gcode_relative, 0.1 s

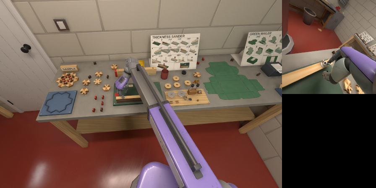R 516 504 94, 0 0 -100, -88 47 0, 11, tips 15 27 122, 15 70 123, 7 36 87, -9 31 78, -18 32 70. Base. Camera 26 198 829, 57 20 -80, 33 -94 0

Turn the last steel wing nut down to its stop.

G91 G1 X1.6 Y-5.7 Z0.5 A0.2 B-0.2 C-9.8 S10.0
